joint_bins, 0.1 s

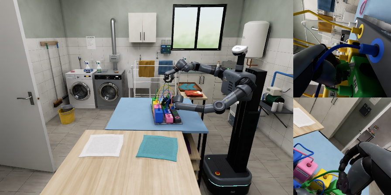R joints 92 47 -71 91 59 -73 64, 704 -30 320, 16 0 -99, 98 7 16, 0, tips 18 36 108, 24 51 109, 6 45 63, -14 43 56. L joints 49 21 -40 56 -83 32 79, 720 -64 78, 67 -24 -70, 3 95 -29, 0, tips 16 -45 123, 24 -51 125, 6 -48 125, -12 -46 120. Torso joints 704. Base. Camera 956 1526 736, -4 -94 -34, -100 4 0

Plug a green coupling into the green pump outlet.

128 129 129 128 129 128 127 1 128 128 128 128 128 128 128 128 128 128 128 128 128 130 127 131 127 128 131 0 128 129 128 128 128 128 128 127 129 128 128 128 128 128 128 128
